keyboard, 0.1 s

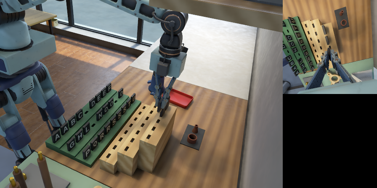R 103 475 630, -1 100 1, 91 1 -42, 8. Base. Camera 714, 4 58 81, 100 -7 0

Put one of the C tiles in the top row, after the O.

> f12 x8
